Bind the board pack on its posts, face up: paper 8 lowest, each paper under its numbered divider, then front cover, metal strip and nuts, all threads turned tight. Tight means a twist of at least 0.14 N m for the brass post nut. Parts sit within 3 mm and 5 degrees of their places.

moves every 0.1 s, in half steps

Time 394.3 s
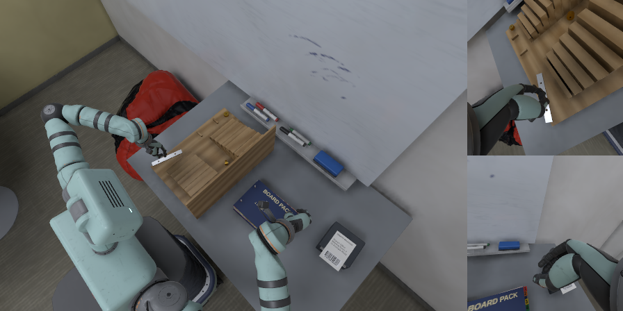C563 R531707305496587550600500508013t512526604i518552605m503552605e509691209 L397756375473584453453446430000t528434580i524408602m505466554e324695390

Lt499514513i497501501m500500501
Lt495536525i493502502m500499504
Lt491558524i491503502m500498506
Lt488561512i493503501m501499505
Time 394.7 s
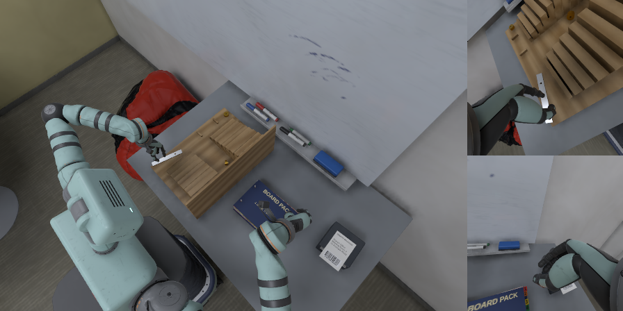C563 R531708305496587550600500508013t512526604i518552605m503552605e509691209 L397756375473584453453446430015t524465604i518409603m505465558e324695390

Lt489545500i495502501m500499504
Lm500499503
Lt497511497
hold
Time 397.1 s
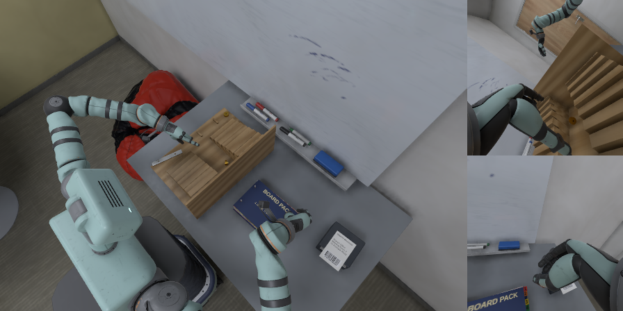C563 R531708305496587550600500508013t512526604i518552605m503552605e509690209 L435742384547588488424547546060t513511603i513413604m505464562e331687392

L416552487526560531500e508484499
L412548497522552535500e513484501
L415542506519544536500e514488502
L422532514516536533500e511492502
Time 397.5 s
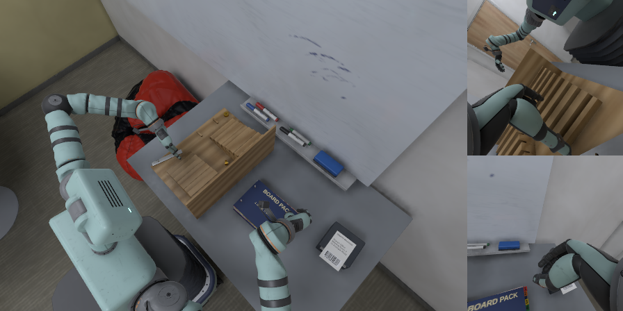C563 R531708305496587550600500508013t512526604i518552605m503552605e509690209 L416754384521597491442520579060t513511603i513413604m505464562e332684392

L433522516512528529500e511492502
L448514513510520525500
L465508509505512518500
L480502504502506510500
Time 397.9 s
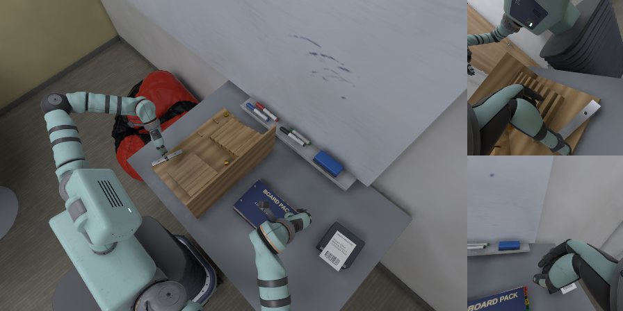C563 R531708305496587550600500508013t512526604i518552605m503552605e509690209 L405758387504600496453505588060t513511603i513413604m505464562e332683391

L492498501502502504500
hold
hold
Lt500498501i500502501
Lt500493501i500507500
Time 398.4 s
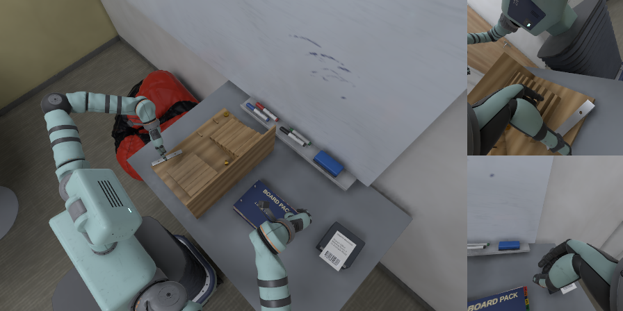C563 R531708305496587550600500508013t512526604i518552605m503552605e509690209 L403758387500600497454503589060t513511603i513413604m505464562e332682391

Lt500490499i500512493
Lt499488494i500512489
Lt500491494i500510487
Li501510492
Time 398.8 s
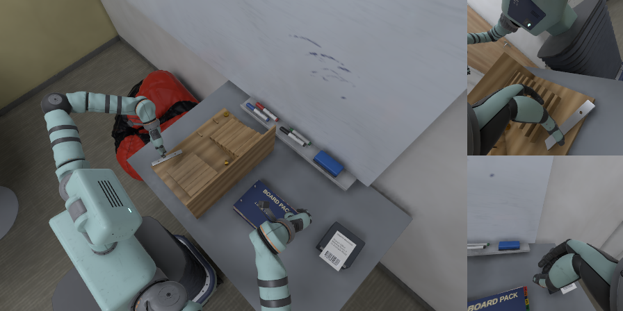C563 R531708305496587550600500508013t512526604i518552605m503552605e509690209 L403758387500600497454503589039t513498602i513428597m505464562e332682391

Lt497501492i501510496
Li501508499
Lt499500488
Lt500493492
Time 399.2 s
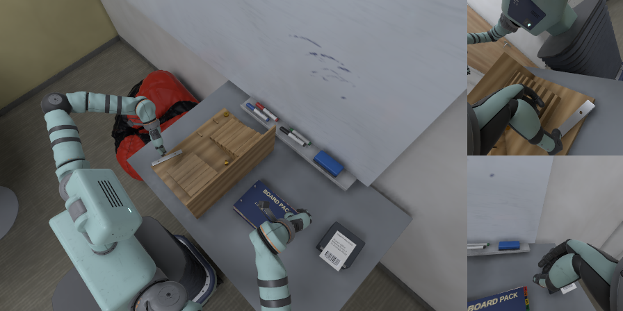C563 R531708305496587550600500508013t512526604i518552605m503552605e509690209 L403758387500600497454503589029t513493596i514439591m505464562e332682391

Lt501490495
Lt501490497
Lt499500500i500503500
Lt499504500i500501500
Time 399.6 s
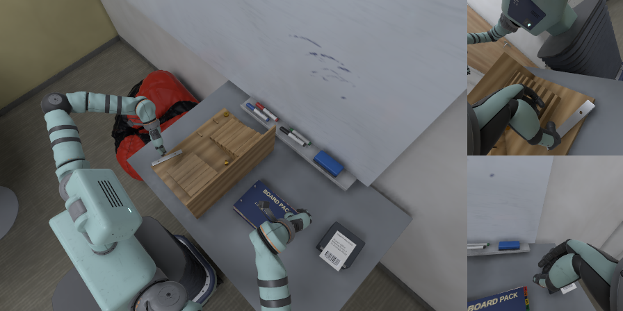C563 R531708305496587550600500508013t512526604i518552605m503552605e509690209 L403758387500600497454503589019t514483591i514440591m505464562e332682391

Lt500498500
Li500499500
hold
Lt500500499i500501500
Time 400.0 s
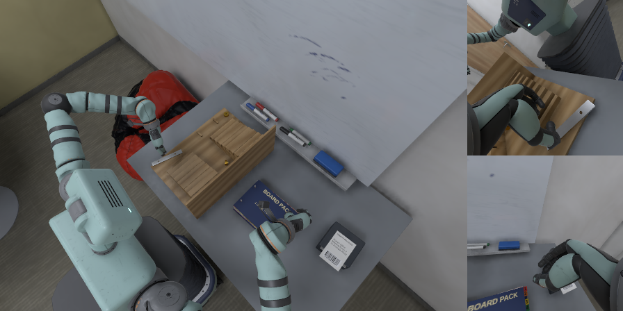C563 R531708305496587550600500508013t512526604i518552605m503552605e509690209 L403758387500600497454503589017t514482591i514441591m505464562e332682391

Lt501500500i500499500
Lt501499500
Li500499500
Lt500499500
hold
L498498499
L498506499
L500518497
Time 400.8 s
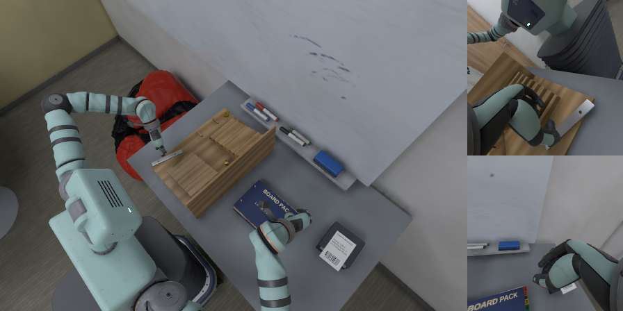C563 R531708305496587550600500508013t512526604i518552605m503552605e509690209 L403759387500600497454503589017t514481591i514440591m505464562e333683392

L500534497
L500546500501502498500
L500548500
L500546497
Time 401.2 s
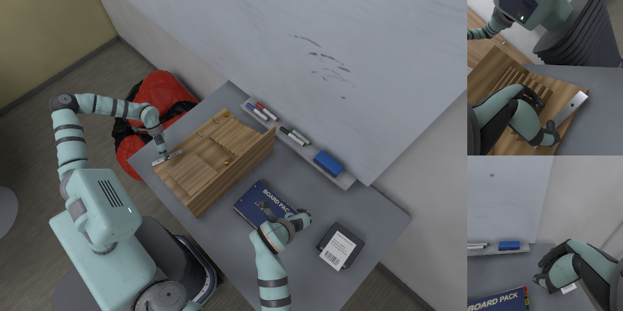C563 R531708305496587550600500508013t512526604i518552605m503552605e509690209 L403770387501600497455503589017t514481591i514440591m505464562e337685394

L500538497501502498500
L498530499
L498520499
L498512499
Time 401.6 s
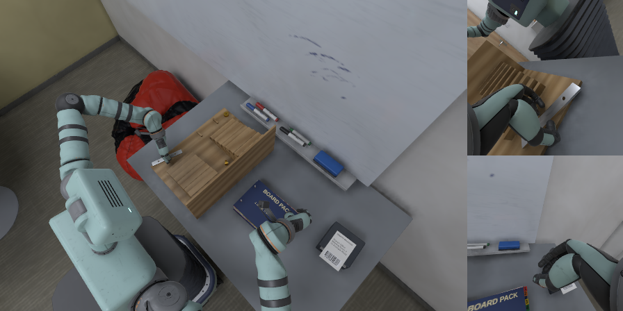C563 R531708305496587550600500508013t512526604i518552605m503552605e509690209 L403777387501600497456503590017t514481591i514440591m505464562e340688396

L498506499
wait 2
L498498499
L498500499t500497500i500502500
Lt500495500i500505500
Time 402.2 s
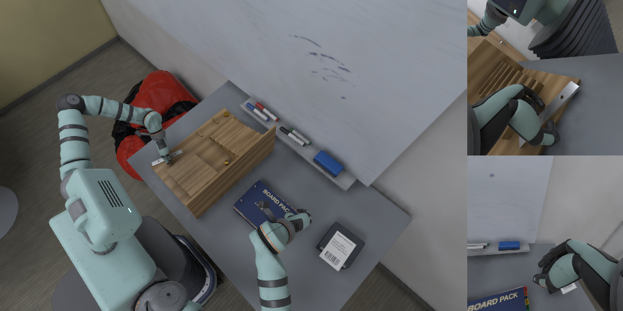C563 R531708305496587550600500508013t512526604i518552605m503552605e509690209 L403778387501600497456503590015t514480590i514441591m505464562e340689396

hold
Li500505500
Li501505500
Li501505500
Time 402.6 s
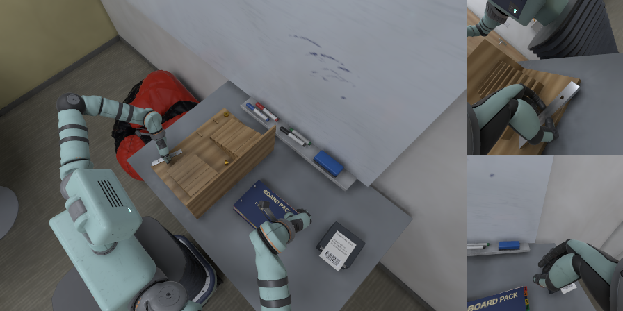C563 R531708305496587550600500508013t512526604i518552605m503552605e509690209 L403778387501600497456503590009t514477590i515446592m505464562e340689396

Li500500501
Lt500500499i500501499
Lt500497498i500503498m500500498
Li501504498m500500497
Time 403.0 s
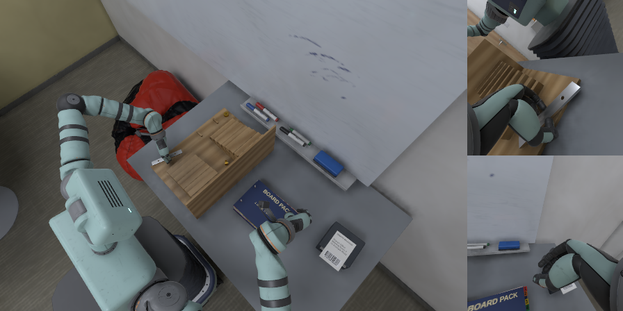C563 R531708305495587550600500508013t512526604i518552605m503552605e509690209 L403778387501600497456503590008t514476590i515447591m505464561e340689396

Lt501495499i501505498
Lm500500497
hold
Lm500500497
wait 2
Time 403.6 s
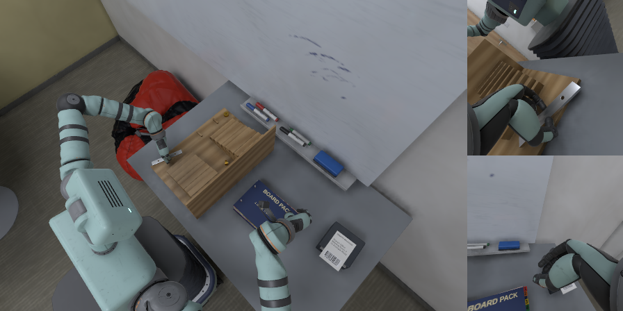C563 R531708305496587550600500508013t512526604i518552605m503552605e509690209 L403778387501600497456503590008t514476590i515447591m505464556e340689396

L498494499i501506498m500500498
L498490499
L498482499
L500476497m500499498
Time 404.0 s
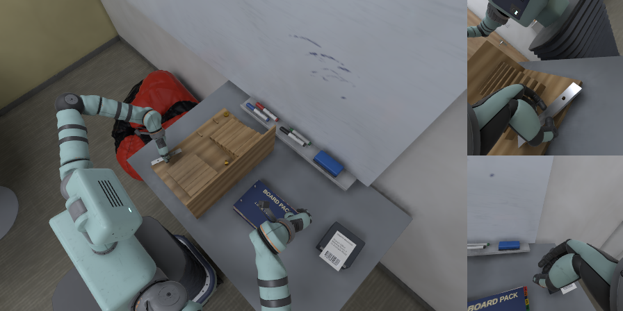C563 R531708305495587550600500508013t512526604i518552605m503552605e509690209 L403775387501600497456503590008t515476591i515448592m505464555e339688396

L500466497
L498452499e489478491
L498434499
L501416498
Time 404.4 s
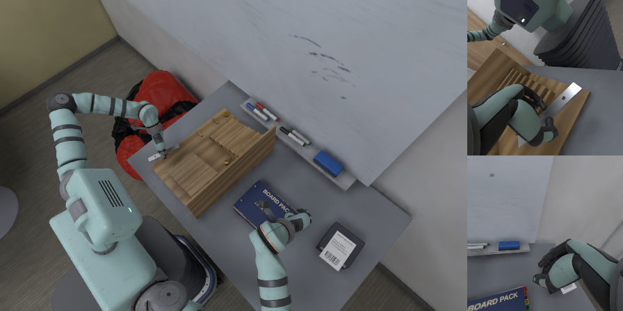C563 R531708305495587550600500508013t512526604i518552605m503552605e509690209 L403766387502600497455503589008t515476591i515448592m505463553e335684393

L498400499
L498392499
L498408499
L498432499497500500500
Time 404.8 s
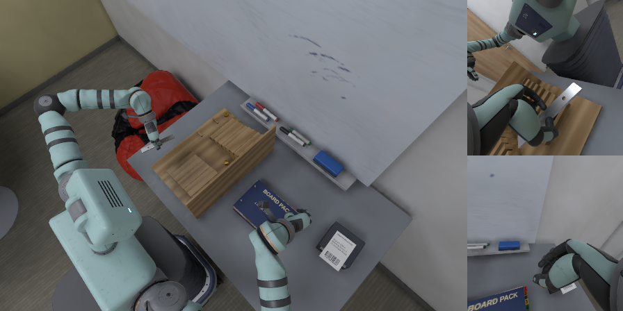C563 R531708305496587550600500508013t512526604i518552605m503552605e509690209 L403743387502600498456503590008t515476591i515448592m505463553e329680389

L500462500
hold
hold
hold
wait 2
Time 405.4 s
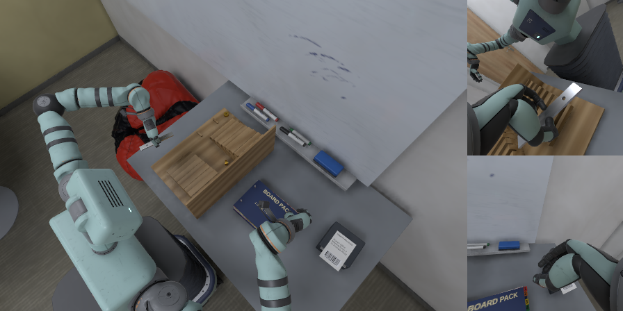C563 R531708305496587550600500508013t512526604i518552605m503552605e509690209 L403740387502600497455504589008t515476591i515448592m505463553e328680388

B500497500
B500486500
B500471501
B500458501
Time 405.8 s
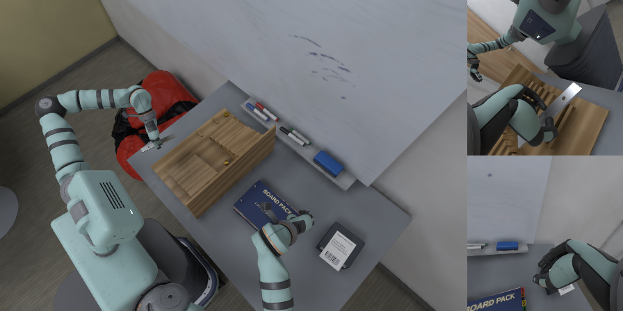C563 R532707304496587549600500508013t512526604i518552605m503552605e514690204 L405741386502600496455505589008t515476591i515448592m505463553e332680384

L509492487 B500449500
B500444500
B500443501
B500447501
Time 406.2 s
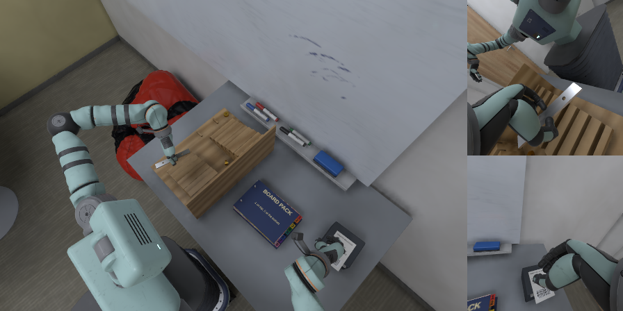C563 R552708284495587550600500509013t512526604i518552605m503552605e531690188 L425740365501600497455504589008t515476591i515448592m505463553e349680367

R496496502 B500456500
B500469500
B500483500
hold
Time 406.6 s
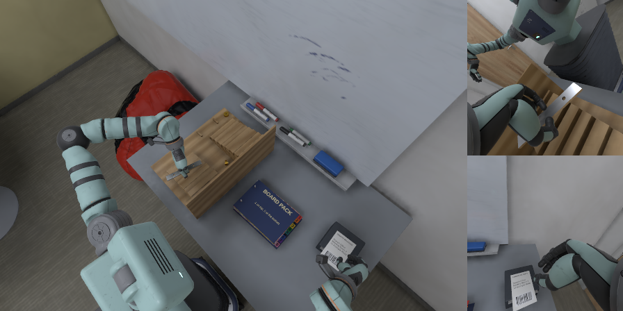C563 R563708273495586550600501509013t512526604i518552605m503552605e541691178 L435740354501600497455503589008t515476591i515448592m505463553e359680356

hold
hold
hold
hold
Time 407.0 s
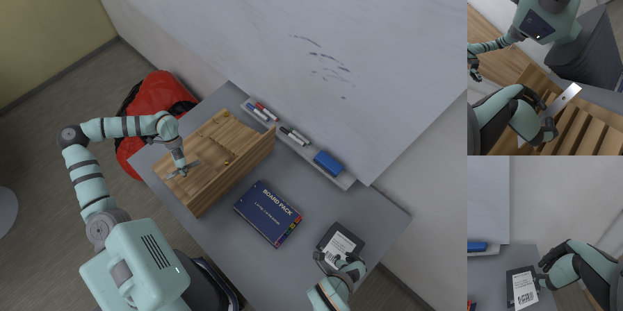C563 R562708274495587549600500509013t512526604i518552605m503552605e541690178 L434740356502600496455504589008t515476591i515448592m505463553e359680356

hold
hold
hold
L507472498500512500500
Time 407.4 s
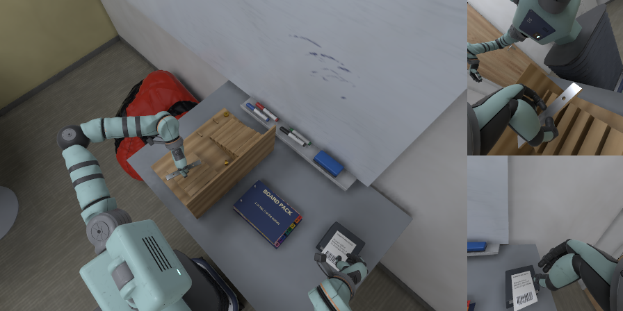C563 R562708274495587550600500509013t512526604i518552605m503552605e541690177 L435740355502600497455504589008t515476591i515448592m505463553e359680356

L519442493500528500500
L535416488502546501500
L544402486502560501500
L551408484502568501500
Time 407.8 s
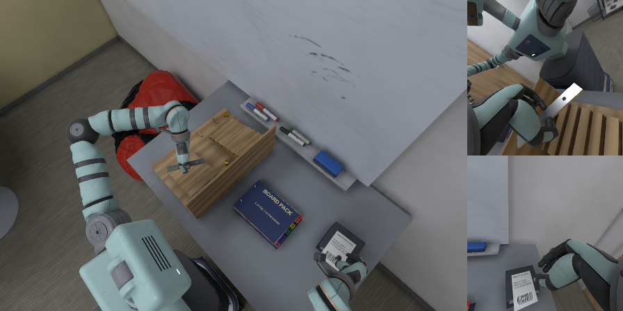C563 R562708274495587550600500509013t512526604i518552605m503552605e541690178 L441724354500600497487503599008t515476591i515448592m505463553e372674359

L554426484503572503500e616452501
L554444484503576503500e623454490
L556460482503578500500e616460480
L556476482503576500500e613466471
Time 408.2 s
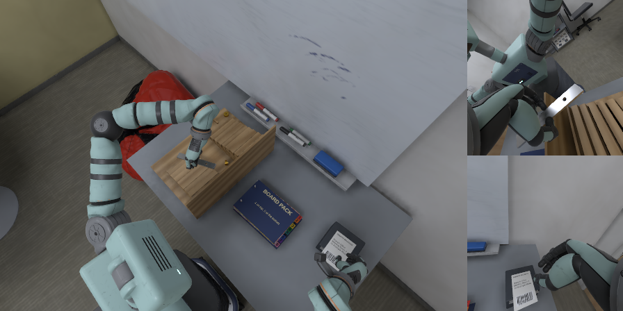C563 R562708274495587550600500509013t512526604i518552605m503552605e541690178 L454711350498600500543501590008t515476591i515448592m505463553e396664357

L554484484503576500500e608468462
L554496484503576500500
L554508484501576498500
L553520485503578497500
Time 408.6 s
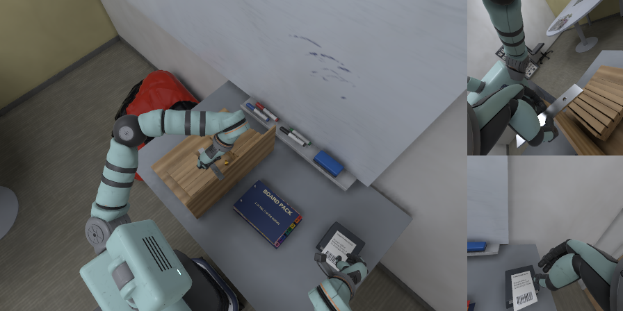C563 R562708274495587550600500509013t512526604i518552605m503552605e541690177 L465710347498600502581501558008t515476591i515448592m505463553e418658348

L553532485503578497500
L553544485503578497500
L552554487503576497500
L549566487503574497500
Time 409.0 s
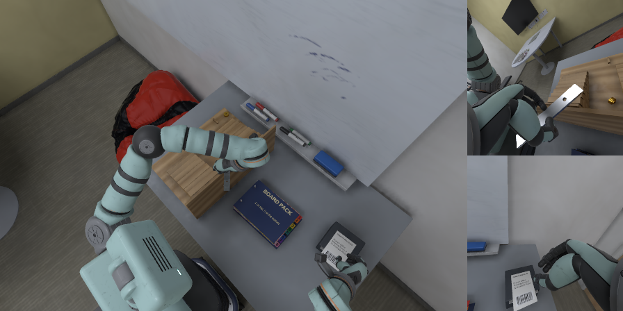C563 R563708274495587550600500509013t512526604i518552605m503552605e541690177 L479721344501600504600499495008t515476591i515448592m505463553e432659339

L547576488501570496500
L540580490500560497500
L532582491500548497500
L526582491498540496500
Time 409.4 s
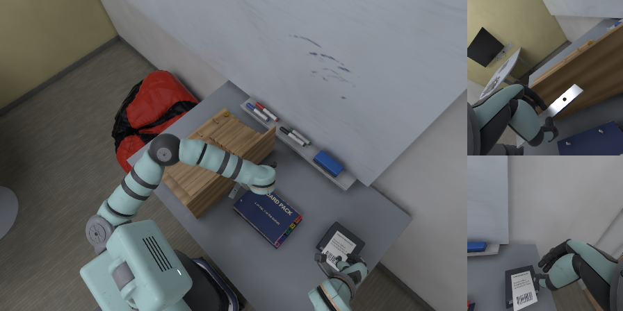C563 R563708274495587550600500509013t512526604i518552605m503552605e541690177 L489738342503600504587499451008t515476591i515448592m505463553e441667338

L522576493498536496500
L517562496498528496500
L511544496500520497500
L504520498500510497500
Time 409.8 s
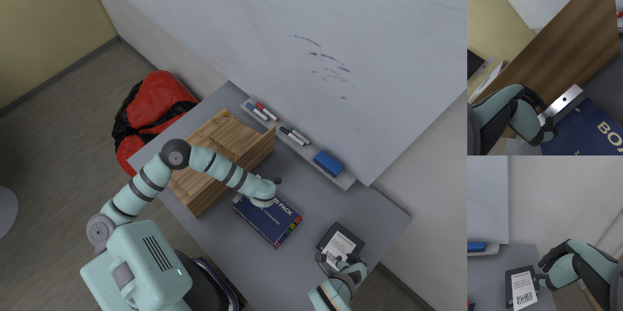C563 R563708274495587550600500509013t512526604i518552605m503552605e541690177 L494753340505600503574498433008t515476591i515448592m505463553e445675339

hold
hold
hold
hold
L496498502
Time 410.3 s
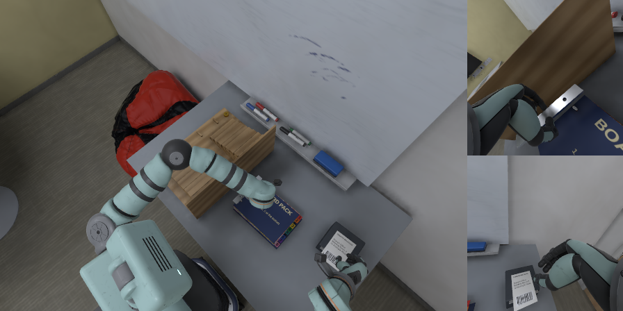C563 R563708274495587550600500509013t512526604i518552605m503552605e541690177 L494753340506600502574497432008t515476591i515448592m505463553e445676339

hold
hold
hold
L496502499501502496500
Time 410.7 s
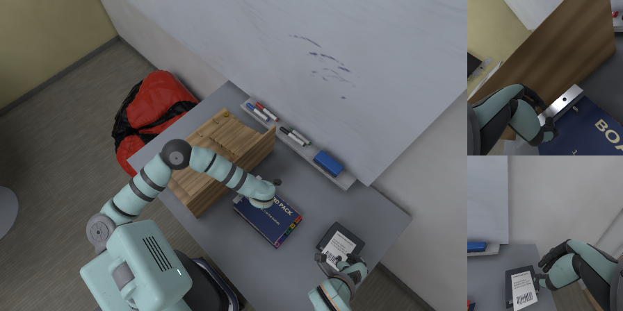C563 R563708274495587550600500509013t512526604i518552605m503552605e541690177 L494754340507600502573497432008t515476591i515448592m505463553e445676339

L496510499501502493500
L496518499502502489500
L496522499503502487500
L496518499502500489500
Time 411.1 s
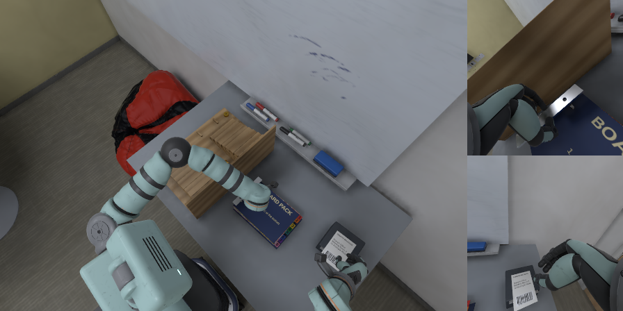C563 R563708274495587550600500509013t512526604i518552605m503552605e541690177 L494758340514599504572493431008t515476591i515448592m505463553e444678342

L496512499501500490500
L498504499
L498498499
hold
hold
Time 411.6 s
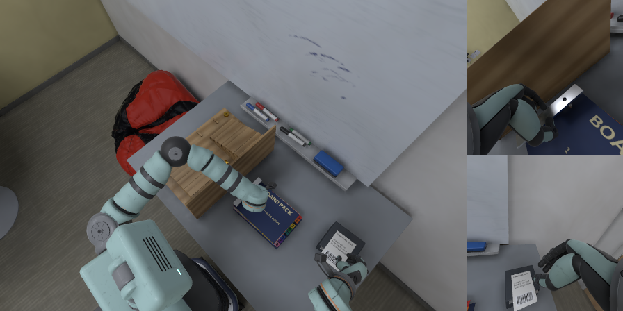C563 R563708274495587550600500509013t512526604i518552605m503552605e541690177 L494760340518598504572490431008t515476591i515448592m505463553e443679343

L496498502499500502500
L495500503499500504500
L495502503498498506500
L496502505496496507500
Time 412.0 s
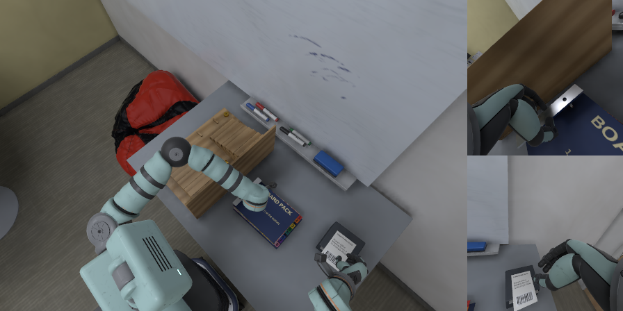C563 R563708274495587550600500509013t512526604i518552605m503552605e541690177 L494760341515599503572491432008t515476591i515448592m505463553e443679343

L496502505496498507500
L495502503496498505500
L496502502
L497502500
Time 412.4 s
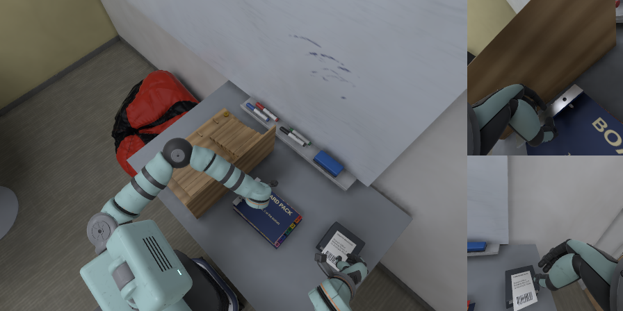C563 R563708274495587550600500509013t512526604i518552605m503552605e541690177 L493761341511599501574492433008t515476591i515448592m505463553e444680343

hold
L497500500
hold
L496500499
